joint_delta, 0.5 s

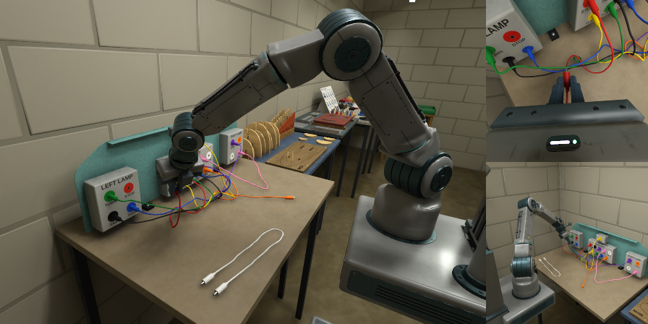R joints -51 41 -31 93 -9 33 63, 635 224 138, 44 -23 -87, -44 -90 1, 12. Torso joints 555. Base. Camera 173 723 492, 42 -83 -37, -88 -46 4

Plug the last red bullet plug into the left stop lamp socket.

R660553664341505481242488 B500500500
